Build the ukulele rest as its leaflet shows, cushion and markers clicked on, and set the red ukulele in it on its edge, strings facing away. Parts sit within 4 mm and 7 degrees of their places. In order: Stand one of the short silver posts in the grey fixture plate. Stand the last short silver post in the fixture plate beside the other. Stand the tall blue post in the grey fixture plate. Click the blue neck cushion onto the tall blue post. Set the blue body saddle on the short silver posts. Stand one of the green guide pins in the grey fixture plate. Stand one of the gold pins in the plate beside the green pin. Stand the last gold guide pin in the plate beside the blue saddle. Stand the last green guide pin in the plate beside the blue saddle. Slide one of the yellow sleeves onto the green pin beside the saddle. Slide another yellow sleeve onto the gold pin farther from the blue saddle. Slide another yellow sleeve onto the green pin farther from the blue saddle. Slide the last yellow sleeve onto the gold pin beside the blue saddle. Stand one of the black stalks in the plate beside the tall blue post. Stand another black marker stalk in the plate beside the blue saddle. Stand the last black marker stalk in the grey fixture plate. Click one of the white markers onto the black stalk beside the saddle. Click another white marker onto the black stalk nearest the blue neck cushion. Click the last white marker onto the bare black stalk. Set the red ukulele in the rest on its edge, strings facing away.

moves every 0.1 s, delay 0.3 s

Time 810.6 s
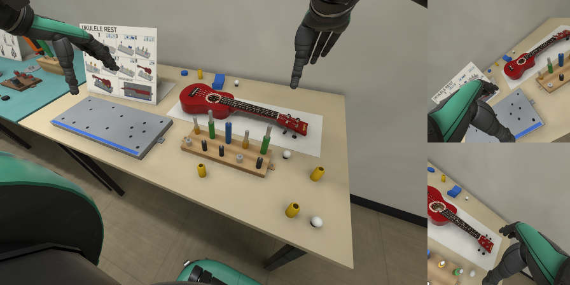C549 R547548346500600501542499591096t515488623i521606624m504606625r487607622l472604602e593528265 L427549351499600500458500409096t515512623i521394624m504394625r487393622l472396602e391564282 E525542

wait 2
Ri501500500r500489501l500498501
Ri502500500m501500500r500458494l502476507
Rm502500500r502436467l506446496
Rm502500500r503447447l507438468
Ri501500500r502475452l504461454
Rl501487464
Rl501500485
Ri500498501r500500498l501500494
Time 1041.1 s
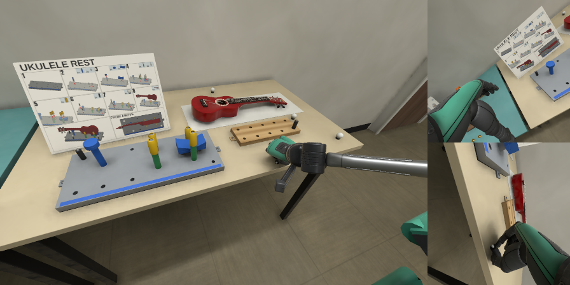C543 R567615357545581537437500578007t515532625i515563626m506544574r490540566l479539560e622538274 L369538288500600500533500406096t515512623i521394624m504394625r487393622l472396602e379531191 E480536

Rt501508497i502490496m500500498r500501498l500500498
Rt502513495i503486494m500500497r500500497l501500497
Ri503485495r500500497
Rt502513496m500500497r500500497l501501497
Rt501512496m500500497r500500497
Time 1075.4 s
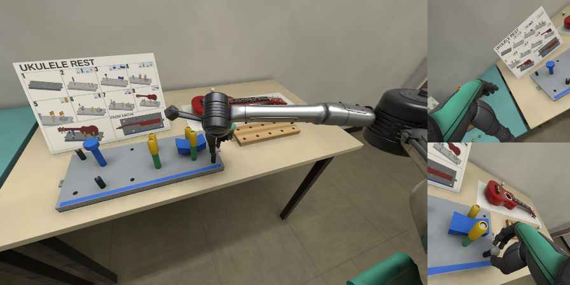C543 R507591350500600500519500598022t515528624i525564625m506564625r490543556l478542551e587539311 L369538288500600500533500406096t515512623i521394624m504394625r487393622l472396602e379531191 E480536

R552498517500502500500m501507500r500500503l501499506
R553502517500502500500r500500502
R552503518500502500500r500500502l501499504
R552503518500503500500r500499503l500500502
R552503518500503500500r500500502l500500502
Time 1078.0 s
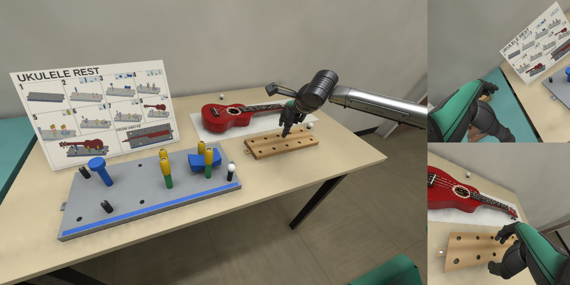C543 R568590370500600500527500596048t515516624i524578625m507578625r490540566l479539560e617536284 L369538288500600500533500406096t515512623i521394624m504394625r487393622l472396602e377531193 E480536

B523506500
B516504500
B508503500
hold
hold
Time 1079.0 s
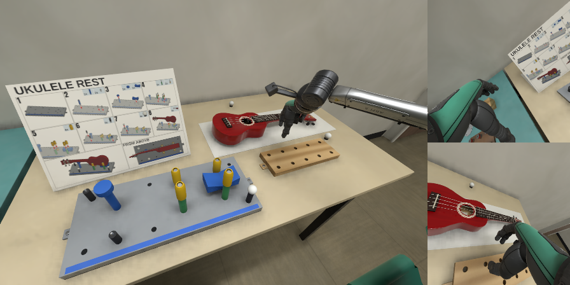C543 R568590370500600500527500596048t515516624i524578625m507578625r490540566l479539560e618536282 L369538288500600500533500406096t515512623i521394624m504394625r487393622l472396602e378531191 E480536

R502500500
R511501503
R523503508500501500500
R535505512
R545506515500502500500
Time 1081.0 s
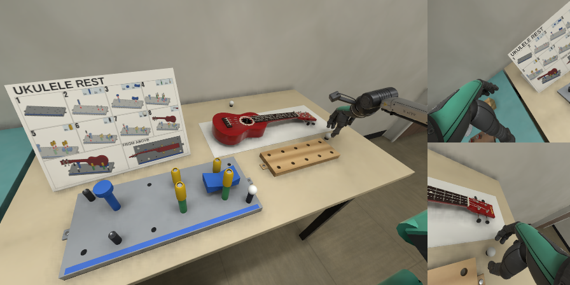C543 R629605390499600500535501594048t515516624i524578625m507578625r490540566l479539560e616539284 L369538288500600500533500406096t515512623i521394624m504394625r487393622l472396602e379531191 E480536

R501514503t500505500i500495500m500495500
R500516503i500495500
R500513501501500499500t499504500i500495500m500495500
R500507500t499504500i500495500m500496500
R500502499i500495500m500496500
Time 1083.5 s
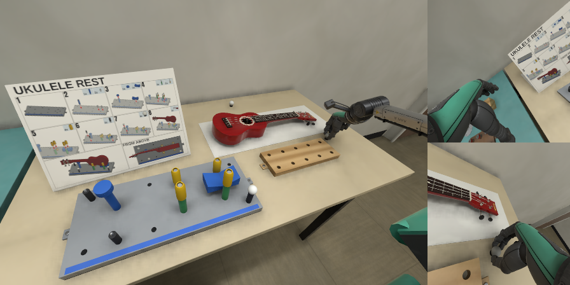C543 R630612391501600501535499594016t514529624i525559626m506561624r491540560l479540555e615541286 L369538288500600500533500406096t515512623i521394624m504394625r487393622l472396602e379531191 E480536

R498489500500499500500t503517495i497490496r499501499
R493478498500498500500i498489496r499501499
R480472493500496500500t503518495l500501499
R466471489500494501500m500493497r500501499
R456479486499493501500t503519494i498488496r500501499
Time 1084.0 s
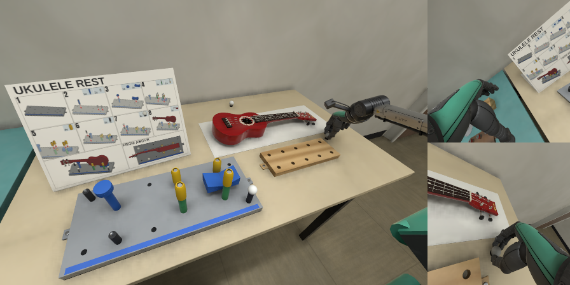C543 R629609391501600501534499594016t514530624i524560626m506561625r490541557l479541552e616540284 L369538288500600500533500406096t515512623i521394624m504394625r487393622l472396602e379531191 E480536

R451487484499493500500
R449493483500492500500
R449495483500491501500
R448496483499491501500
R448496483499491500500
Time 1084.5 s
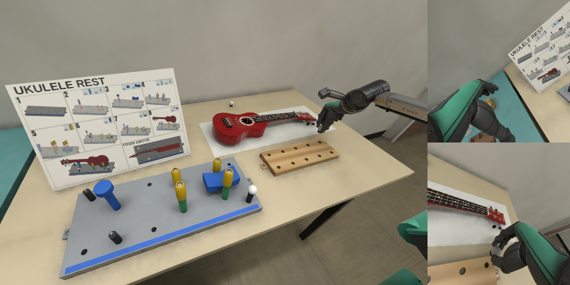C543 R608598384501600501523499597015t514530624i525559626m506561625r490542556l478542551e620536277 L369538288500600500533500406096t515512623i521394624m504394625r487393622l472396602e379531191 E480536

R448496483499490500500
R449495483499490501500
R449495483499490501500
R449495483500490501500
R449496483500489500500
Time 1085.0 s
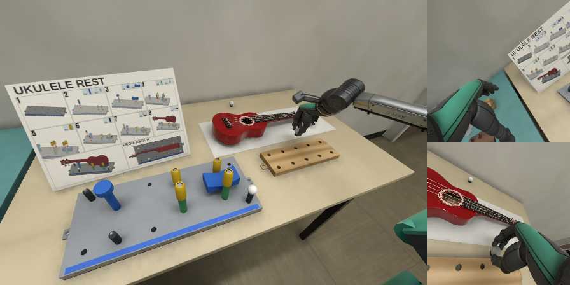C543 R577595374501600500504500600015t514530624i525559626m506561625r490542556l478542551e620536277 L369538288500600500533500406096t515512623i521394624m504394625r487393622l472396602e379531191 E480536

R449496483499489500500e493501516
R449495484499489500500e490500518
R449494484500489500500
R449497483500489501500
R449495483500489501500
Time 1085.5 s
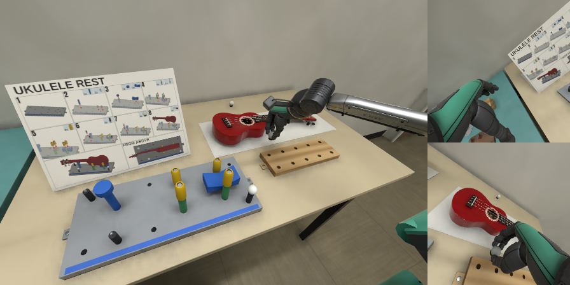C543 R552593366501600500486500599015t514530624i525559626m506561625r490542556l478542551e617537284 L369538288500600500533500406096t515512623i521394624m504394625r487393622l472396602e379531191 E480536

R449495483499489501500
R450495483499489500500
R449495483500488500500
R449495483500489500500e475501524
R450496482500489501500e472500523
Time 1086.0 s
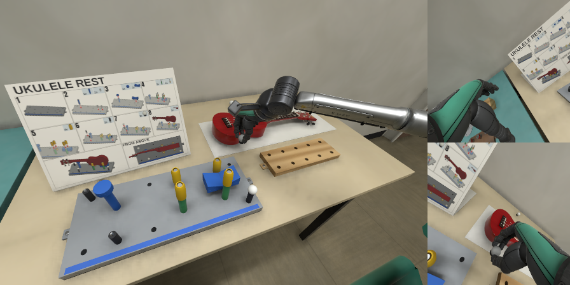C543 R524590357500600500466500594015t514530624i525559626m506561625r490542556l478542551e607539296 L369538288500600500533500406096t515512623i521394624m504394625r487393622l472396602e379531191 E480536

R451495481500489501500e470499522
R451495480500489500500
R451495479500489500500
R451495478500490501500
R452495478500490501500
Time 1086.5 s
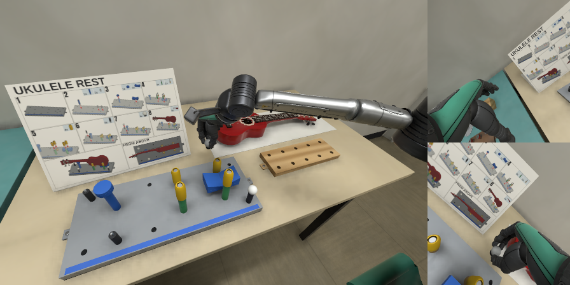C543 R496588348500600500447500585015t514530624i525559626m506561625r490542556l478542551e591539309 L369538288500600500533500406096t515512623i521394624m504394625r487393622l472396602e379531191 E480536

R452495478500490501500
R452495477500490500500
R452495476500491500500i496488495r500501500
R452495476500491501500
R452495477500491501500
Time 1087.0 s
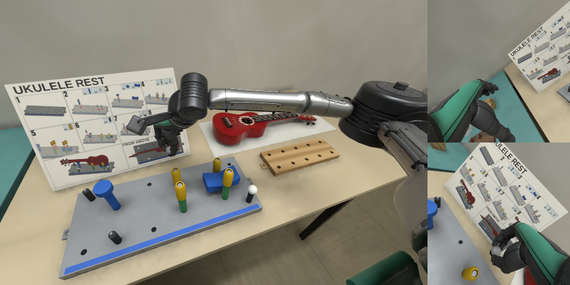C543 R467585335501600500430501571015t514530624i525559626m506561625r490542556l478542551e570540317 L370538288500600500533500406096t515512623i521394624m504394625r487393622l472396602e379531191 E480536

R452495477500491501500
R452497476500492501500
R453500477500493501500
R456508478500493501500
R462516481500494501500
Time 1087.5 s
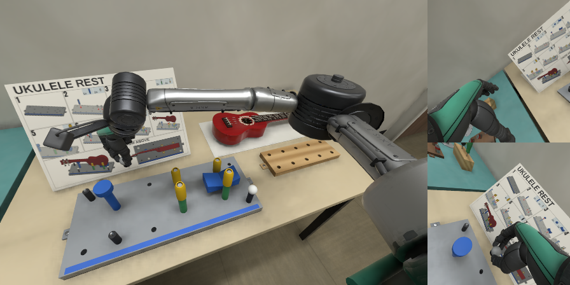C543 R443583323501600499420501560015t514530624i523559626m506561625r490543556l478542551e545539319 L370538288500600500533500406096t515512623i521394624m504394625r487393622l472396602e379531191 E480536

R476522488501496501500
R489521495501498501500
R498513499
hold
R501500500
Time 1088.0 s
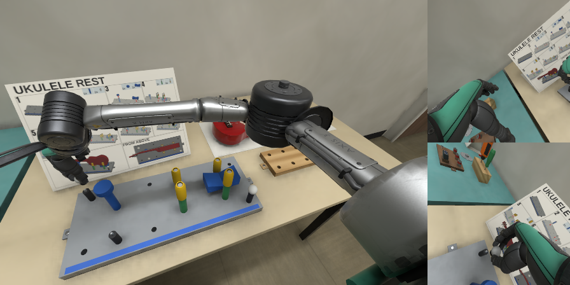C543 R424590314501600500414501551015t514530624i523559626m506561625r490543556l478542551e529542315 L370538288500600500533500406096t515512623i521394624m504394625r487393622l472396602e379531191 E480536

hold
R500500500
R499500500501500500500
R499501499
R499501498502500501500
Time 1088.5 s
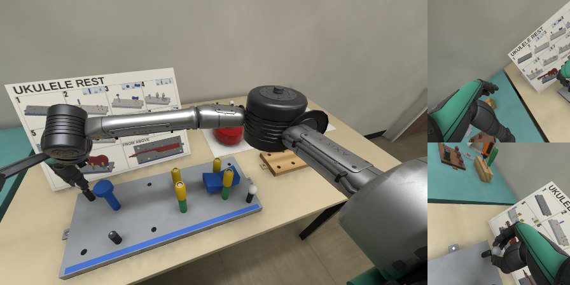C543 R423592314500600500414500551015t514530624i523559626m506561625r490543556l478542551e529543315 L370538288500600500533500406096t515512623i521394624m504394625r487393622l472396602e379531191 E480536

R499502498502500501500
R499503499
R500504500
R500505500
R500505500
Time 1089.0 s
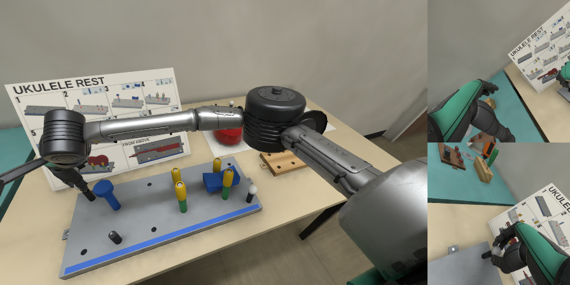C543 R422594313499600503414498551015t514530624i523559626m506561625r490543556l478542551e529543314 L370538288500600500533500406096t515512623i521394624m504394625r487393622l472396602e379531191 E480536

R500505500
R500505500
R501505500
R501506500
Rt502519494i498488496
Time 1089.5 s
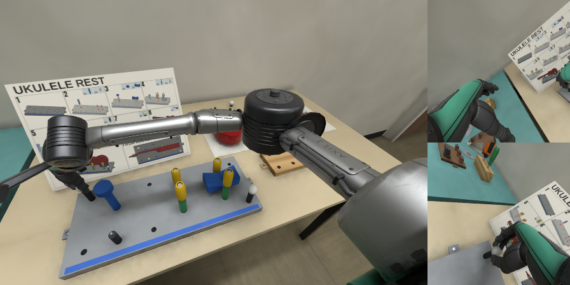C543 R422596313499600503414498551015t514530624i523559626m506561625r490543556l478542551e528544314 L369538288500600500533500406096t515512623i521394624m504394625r487393622l472396602e379531191 E480536

R500500501
hold
hold
hold
hold
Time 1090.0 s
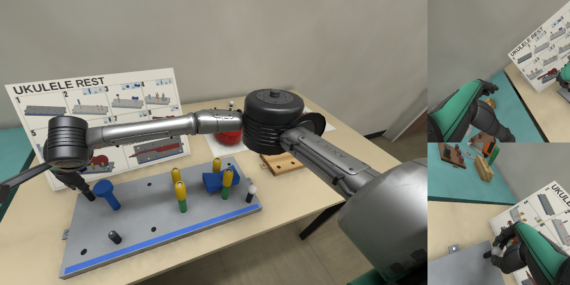C543 R422596313499600502414498551015t514530624i524559626m505561624r490543556l478542551e528544314 L370538288500600500533500406096t515512623i521394624m504394625r487393622l472396602e379531191 E480536

hold
R500500500t502514496i499491497m500495498
Rt501505499i500497499m500498499
R500499500t500499500i500501500m500501500
R500497500t500499500i499502500m500501500
R500488500t500498500i499502500m500502500
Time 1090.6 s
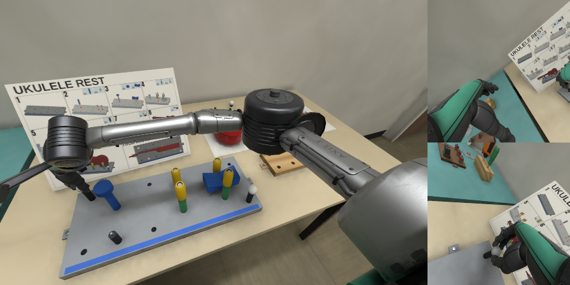C543 R422596313499600502414498551016t514529624i524559626m505561625r490543556l478542551e528544314 L370538288500600500533500406096t515512623i521394624m504394625r487393622l472396602e379531191 E480536

R502477501t500498500i499502500m500503500
R509467505500502500500t500495500i500508500m500506500r500499502l500499502
R518462510500504500500t501490500i500513500m500511501r500497504l500499503
R530469516500506500500t501489500i500515500m501513501r500498507l501498506
R541481522500508499500t501492500r500500504l500499504
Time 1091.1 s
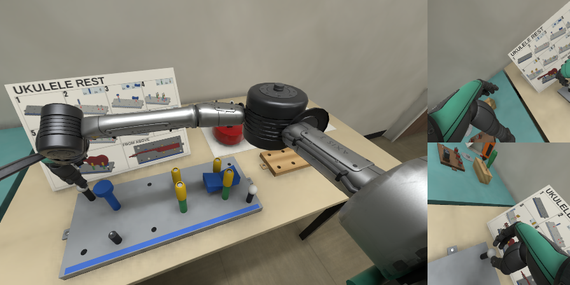C543 R424587314499600503415498552023t513526624i523563626m505565625r490543556l478542551e530540315 L370538288500600500533500406096t515512623i521394624m504394625r487393622l472396602e379531191 E480536

R547493525500509499500r500500503l500500503
R548500526499509500500r500500502l500500502
R548504526499510500500
R548505527500510499500r500500502
R546505529500510499500r500500502l500500501
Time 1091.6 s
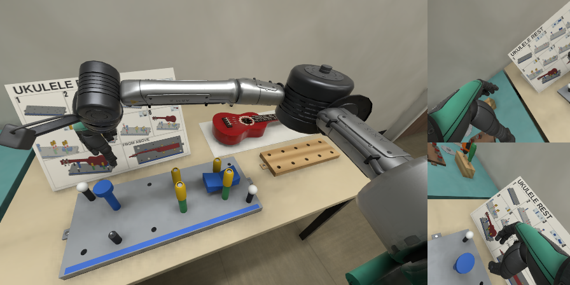C543 R445578326499600503423497564048t514515624i523578626m506578626r490541563l478540557e550536319 L369538288500600500533500406096t515512623i521394624m504394625r487393622l472396602e379531191 E480536

R545505531499511499500
R544505532499512499500
R543504533500512499500l501499501
R541504535500511500500
R540504536500511500500
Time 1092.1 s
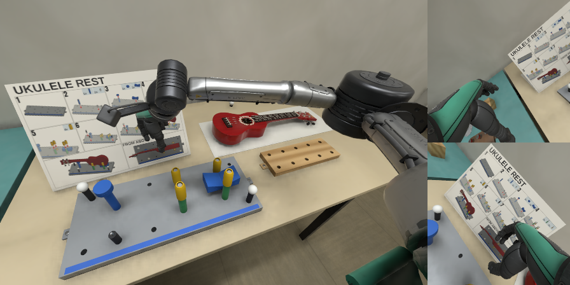C543 R470580342500600502438498578048t514515624i523578626m506578626r490541566l478540559e572537317 L369538288500600500533500406096t515512623i521394624m504394625r487393622l472396602e379531191 E480536

R539504537499511499500
R538504539500511499500
R537504539500510500500
R537504540500510500500
R536504541500510500500
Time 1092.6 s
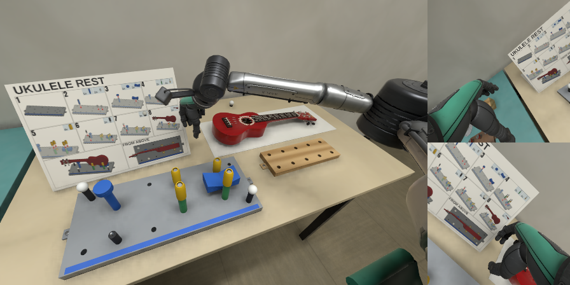C543 R493583361500600501456499590048t514515624i523578626m506578626r490541566l479539559e585538312 L369538288500600500533500406096t515512623i521394624m504394625r487393622l472396602e379531191 E480536

R535504541500509500500
R534504540500508500500
R531504538501507500500
R524503530501505500500
R517502521500504499500
